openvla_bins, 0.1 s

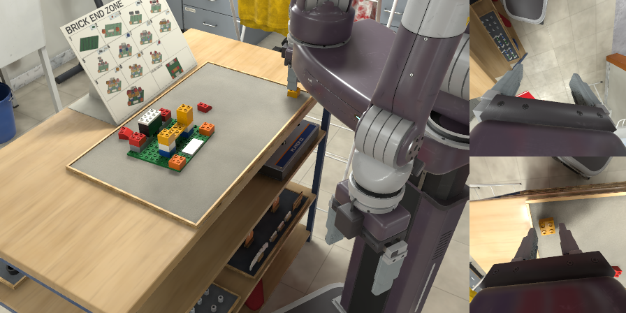R 184 -227 1531, -1 79 62, -41 56 -72, 43. L 179 149 733, -1 78 62, 49 55 -68, 94. Base. Camera 832, 1 -78 -62

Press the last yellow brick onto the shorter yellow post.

129 128 128 128 128 128 118 128 128 128 128 128 128 255 128 128 128
